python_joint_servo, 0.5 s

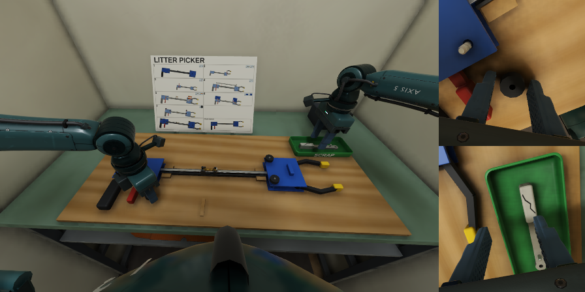R joints 103 47 -110 77 -77 81 -64, 544 -317 78, 0 4 -100, 100 2 0, 49. L joints 106 56 -117 129 88 -73 29, 347 212 31, 0 0 -100, -66 -75 0, 37. Torso joints 328. Base. Head 2 43. Camera 112 3 441, 73 3 -68, 4 -100 0
right.servo_j([1.794, 0.823, -1.923, 1.341, -1.346, 1.409, -1.120])
right.gripper.move(0.049)
left.servo_j([1.847, 0.981, -2.051, 2.244, 1.537, -1.280, 0.511])
left.gripper.move(0.037)
torso.move(0.328)
base.move(0.000, 0.000, 0.000)
head.move(0.041, 0.751)

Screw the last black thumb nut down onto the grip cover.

right.servo_j([1.916, 0.896, -1.936, 1.828, -1.371, 1.418, -0.714])
right.gripper.move(0.060)
left.servo_j([1.837, 0.978, -2.054, 2.241, 1.527, -1.274, 0.515])
left.gripper.move(0.000)
